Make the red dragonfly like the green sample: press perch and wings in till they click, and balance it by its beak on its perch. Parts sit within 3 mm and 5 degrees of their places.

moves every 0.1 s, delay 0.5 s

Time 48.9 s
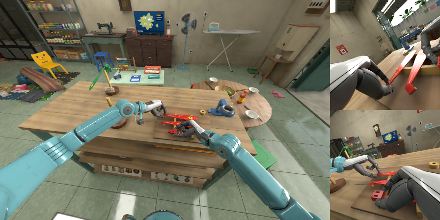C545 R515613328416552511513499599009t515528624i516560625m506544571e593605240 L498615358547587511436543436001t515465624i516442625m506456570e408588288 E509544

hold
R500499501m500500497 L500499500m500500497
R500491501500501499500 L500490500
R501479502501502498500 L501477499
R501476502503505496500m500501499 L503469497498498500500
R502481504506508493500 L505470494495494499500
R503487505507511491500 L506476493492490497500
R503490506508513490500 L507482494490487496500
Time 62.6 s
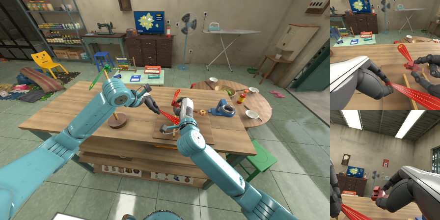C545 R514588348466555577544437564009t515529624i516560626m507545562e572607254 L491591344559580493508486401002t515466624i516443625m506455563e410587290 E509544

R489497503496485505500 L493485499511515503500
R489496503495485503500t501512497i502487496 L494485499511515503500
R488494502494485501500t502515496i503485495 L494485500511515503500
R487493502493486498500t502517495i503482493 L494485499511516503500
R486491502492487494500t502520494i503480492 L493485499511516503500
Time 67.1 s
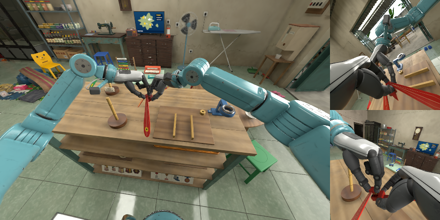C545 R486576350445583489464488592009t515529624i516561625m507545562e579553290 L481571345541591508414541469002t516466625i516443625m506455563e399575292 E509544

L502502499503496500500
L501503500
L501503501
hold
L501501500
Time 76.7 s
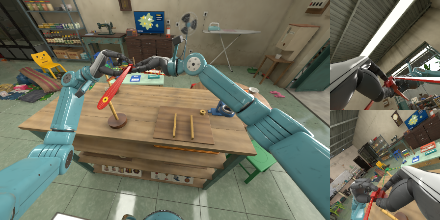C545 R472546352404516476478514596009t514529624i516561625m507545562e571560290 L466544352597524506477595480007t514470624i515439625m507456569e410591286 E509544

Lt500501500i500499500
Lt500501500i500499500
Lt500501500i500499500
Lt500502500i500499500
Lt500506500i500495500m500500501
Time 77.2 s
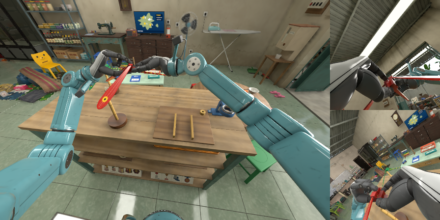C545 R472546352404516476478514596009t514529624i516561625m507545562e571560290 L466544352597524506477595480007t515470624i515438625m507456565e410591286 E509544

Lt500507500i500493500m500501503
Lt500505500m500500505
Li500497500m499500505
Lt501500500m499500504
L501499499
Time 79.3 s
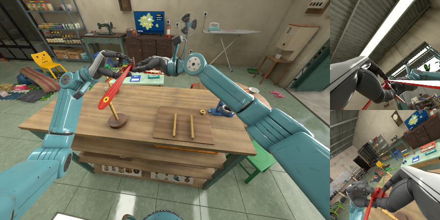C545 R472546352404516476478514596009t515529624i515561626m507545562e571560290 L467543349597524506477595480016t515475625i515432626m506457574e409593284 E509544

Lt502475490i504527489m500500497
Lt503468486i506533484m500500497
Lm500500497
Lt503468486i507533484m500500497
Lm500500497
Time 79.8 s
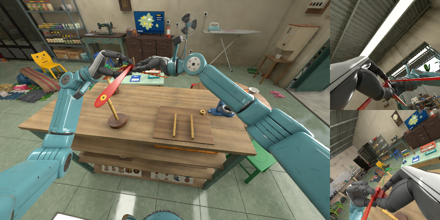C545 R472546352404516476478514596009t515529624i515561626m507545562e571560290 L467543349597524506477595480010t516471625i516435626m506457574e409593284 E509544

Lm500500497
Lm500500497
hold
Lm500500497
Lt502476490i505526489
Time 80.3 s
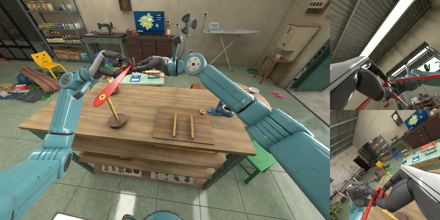C545 R472546352404516476478514596009t515529624i515561626m507545562e571560290 L467543349597524506477595480006t516468624i515437625m506456569e409593284 E509544

Lt500491498i501509498m500500501
Lt500501500i500499500
Lt500501500i500499500
Lt500501500i500499500
Lt500502500i500498500
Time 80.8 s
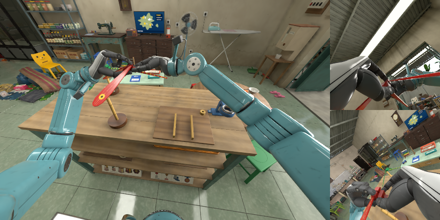C545 R472546352404516476478514596009t515529624i515561626m507545562e571560290 L467543349597524506477595480007t516468624i515437625m506456565e409593284 E509544

Lt500506500i500495500m500500501
Lt500512500i500489500m500501503
Lt500515500i500486500m500502504
Lt500510500i500490500m500500506
hold
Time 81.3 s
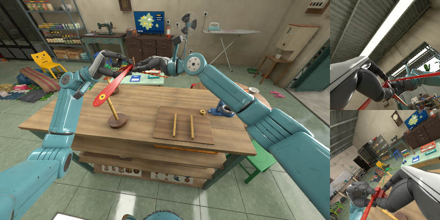C545 R472546352404516476478514596009t515529624i515561626m507545562e571560290 L467543349597524506477595480011t516472624i515435626m506456567e409593284 E509544

hold
Rt501510497i502488496
hold
Lm500500501
hold
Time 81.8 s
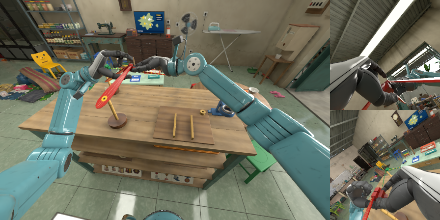C545 R472546352404516476478514596009t515529624i515561626m507545562e571560290 L467543349597524506477595480033t515486624i515420626m506457573e409593284 E509544

hold
L499500500
hold
L497500500
L493499499
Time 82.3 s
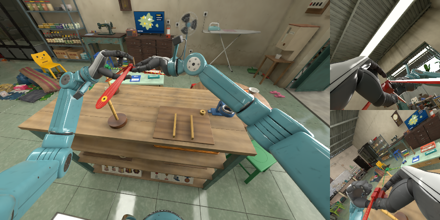C545 R472546352404516476478514596009t515529624i516561625m507545562e571560290 L467543349597524506477595480033t516487624i515420626m506457574e409593284 E509544

L484496499
L474493498
L466490496
L463489492
L463488488
L465487484e479492489
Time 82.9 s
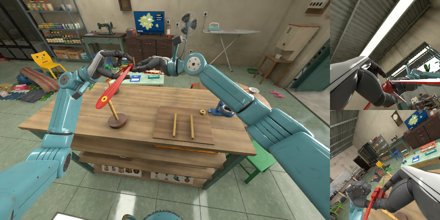C545 R472546352404516476478514596009t515529624i516561625m507545562e571560290 L465543349597524506477595480033t516487624i515420626m506457574e408592284 E509544

L469486481
L473487481
L477489483
L480491486
L484492488
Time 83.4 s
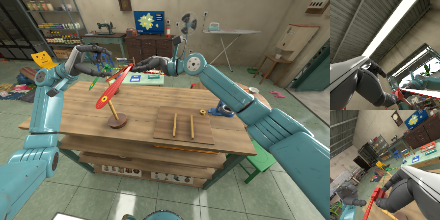C545 R472546352404516476478514596009t515529624i516561625m507545562e571560290 L447537345597524507477595480033t516487624i515420626m506457574e398588281 E509544

L487493489
L490495492
L492496494
L495498497
hold
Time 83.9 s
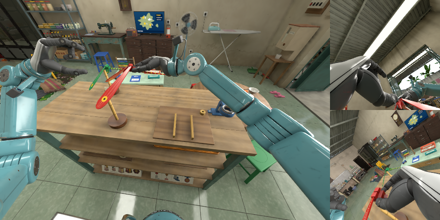C545 R472546352404516476478514596009t515529624i516561625m507545562e571560290 L434532337597524507477595480033t516487624i515420626m506457574e392586276 E509544

hold
hold
E509499
E532495
E561489
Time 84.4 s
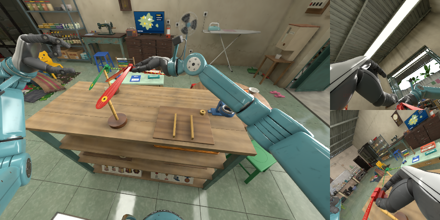C545 R472546352404516476478514596009t515529624i516561625m507545562e571560290 L430529333597524506477595480033t516487624i515420626m506457574e390585274 E509544

E581486
E582486
E561490
hold
hold
hold
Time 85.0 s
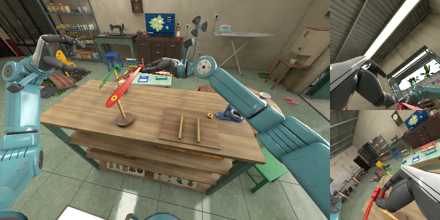C543 R492546355402516491493514599009t515529624i516561625m507545562e579561278 L447530343597524491474595484033t516487624i515420626m506457574e398586291 E518543

hold
hold
hold
R490508504501502498500
R481517508502504496500
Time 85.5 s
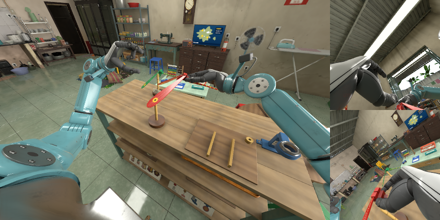C541 R524547352403516516518514597009t515529624i516561625m507545562e589562256 L478531352591524467471595491033t516487624i515420626m506457574e418587314 E533540

R473524511503506494500
R471525512503507493500 L500500500
R472524511503506493500t501513497e485498509
R474522510503505492500t501515496i502486496e486493509
R477520510502505492500t501511497i502489497e485491509
R479518509501504492500t501513497i502486496e484492509
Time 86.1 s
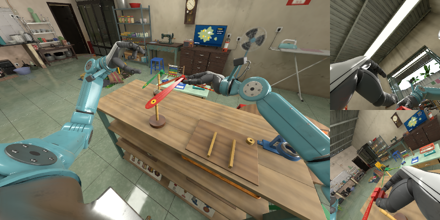C541 R520552355404519520523511597009t515529624i516561625m507545562e586563257 L478531352591524467471595491033t516487624i515420626m506457574e418587314 E533540

R483514507501503493500t502511497i502488496e486493508
R486512506501503494500e488494507
R489509505501502495500e489495505
R492507503500502496500t501511497e491497504
R495503501e495498502
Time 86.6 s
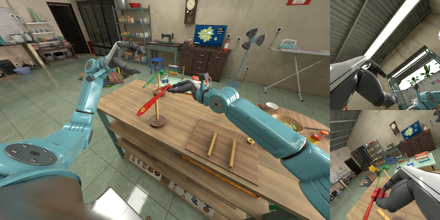C541 R506565361410531531533503594009t515529624i516561626m507545562e578560262 L478531352591524467471595491033t516487624i515420626m506457574e418587314 E533540

hold
hold
R501507500e500500500
R500514500501500499500e500501500
R500515500
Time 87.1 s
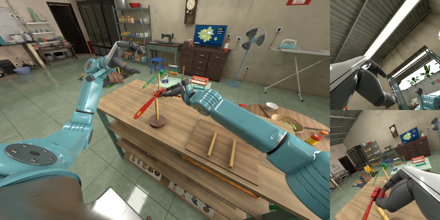C541 R500570363414539534537499593009t515529624i516561625m507545562e573558264 L478531352591524467471595491033t516487624i515420626m506457574e418587314 E533540

R500511500
R500506500
hold
hold
hold
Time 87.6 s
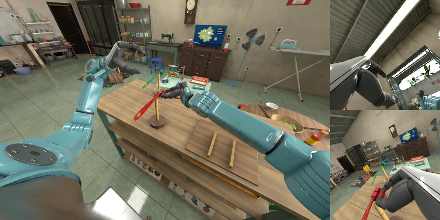C541 R500574363415539535537498593009t515529624i516561625m507545562e573559264 L478531352591524467471595491033t516487624i515420626m506457574e418587314 E533540

R500501500
R500501500499500500500
R500501500
hold
hold
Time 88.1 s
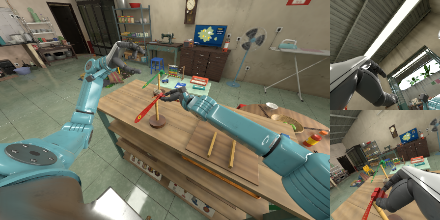C541 R500576363415539535537498593009t515529624i516561625m507545562e573560264 L478531352591524467471595491033t516487624i515420626m506457574e418587314 E533540

Rt500508498i501492498
Rt500503499i500497499
Rt500499500i500501500
Rt500499500i500501500
Rt500498500i500502500
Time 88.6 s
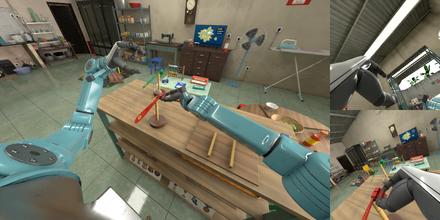C541 R500576363415540535537499593009t515529624i516561625m507545562e573559264 L478531352591524467471595491033t516487624i515420626m506457574e418587314 E533540

Rt501498500i500502500
Rt501494500i500507500m500500502
Rt500489500i500512499m500497504
Rt500486500i500515499m500500505
Rt500491501i500511500m500500506
Rt500496500m500500506
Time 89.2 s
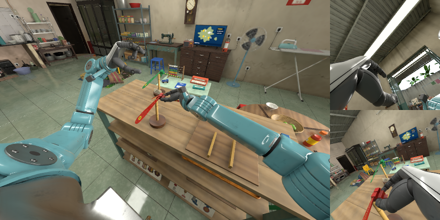C541 R500576363415540535537499593013t515527624i515563626m507545562e573559264 L478531352591524467471595491033t516487624i515420626m506457574e418587314 E533540

Rm500500506
Rm500500504
Rm500500503
hold
hold
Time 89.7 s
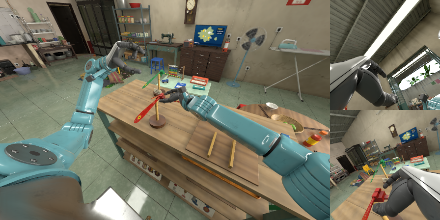C541 R500576363415540535537499593034t515513624i515579625m507544569e573559264 L478531352591524467471595491033t516487624i515420626m506457574e418587314 E533540

hold
hold
hold
hold
R501498500
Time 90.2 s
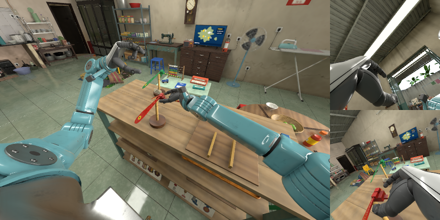C541 R500576363415540535537499593034t515513624i515580626m507543574e573559264 L478531352591524467471595491033t516487624i515420626m506457574e418587314 E533540

R508490497
R516481494
R524476492
R528475490e528479491
R529477490
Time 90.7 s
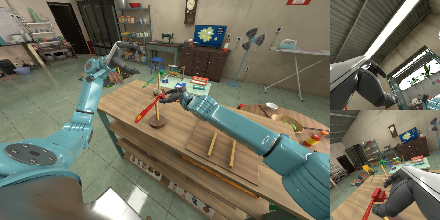C541 R500576363415540535537499593034t515513624i515580626m507543574e573559264 L478531352591524467471595491033t516487624i515420626m506457574e418587314 E533540

R527479491
R524482492
R521484492
R517487493
R515489495
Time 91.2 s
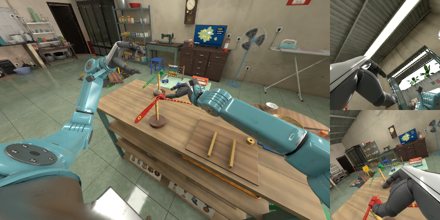C541 R511566360415540535537499593034t515513624i515580626m507543574e585551260 L478531352591524467471595491033t516487624i515420626m506457574e418587314 E533540

R511492497
R508494497e506491496
R504497498
hold
hold
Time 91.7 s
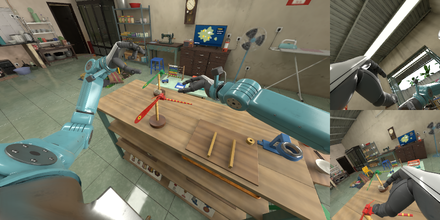C541 R522557356415540535537499593034t515513624i515580626m507543574e593545255 L478531352591524467471595491033t516487624i515420626m506457574e418587314 E533540

hold
hold
hold
hold
hold
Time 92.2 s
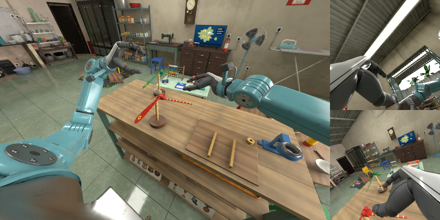C541 R525555355415540535537499593034t515513624i515580626m507543574e595543254 L478531352591524467471595491033t516487624i515420626m506457574e418587314 E533540

hold
hold
hold
hold
hold
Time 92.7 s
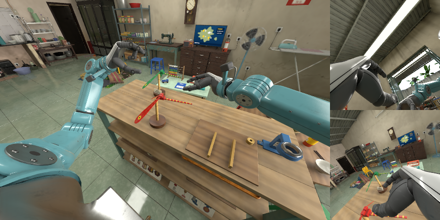C541 R525555355415540535537499593034t515513624i515580626m507543574e595543254 L478531352591524467471595491033t516487624i515420626m506457574e418587314 E533540

hold
hold
hold
hold
hold
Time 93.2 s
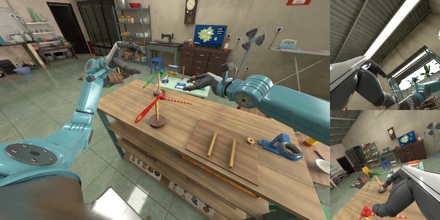C541 R525555355415540535537499593034t515513624i515580626m507543574e595543254 L478531352591524467471595491033t516487624i515420626m506457574e418587314 E533540

done
